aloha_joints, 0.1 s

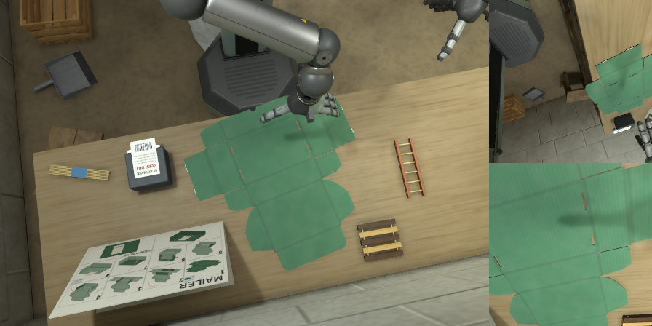R joints 115 2 -116 83 -68 28 81, 549 24 1040, 0 0 -100, 0 100 0, 126, tips 0 -102 125, 23 101 129, 0 101 129, -23 101 129. L joints 22 108 -25 111 -65 40 -89, 395 441 1075, 10 -47 -87, 91 -31 27, 126, tips 0 102 125, 23 -102 129, 0 -102 129, -23 -102 129. Torso joints 771. Base. Camera 846 -194 2009, -19 4 -98, 19 98 0
[0.379, 1.886, -0.434, 1.942, -1.131, 0.690, -1.555, 1.00, 0.000, 0.102, 0.125, 0.023, -0.102, 0.129, 0.000, -0.102, 0.129, -0.023, -0.102, 0.129, 2.007, 0.028, -2.022, 1.441, -1.191, 0.487, 1.407, 1.00, 0.000, -0.102, 0.125, 0.023, 0.101, 0.129, 0.000, 0.101, 0.129, -0.023, 0.101, 0.129, 0.771, 0.000, 0.000, 0.000]

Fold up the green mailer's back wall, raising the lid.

[0.442, 1.802, -0.521, 1.838, -1.117, 0.772, -1.293, 1.00, 0.000, 0.103, 0.125, 0.023, -0.102, 0.129, 0.000, -0.102, 0.129, -0.023, -0.102, 0.129, 2.008, 0.027, -2.023, 1.440, -1.192, 0.488, 1.407, 1.00, 0.000, -0.102, 0.125, 0.023, 0.102, 0.129, 0.000, 0.102, 0.129, -0.023, 0.102, 0.129, 0.770, 0.000, 0.000, 0.000]
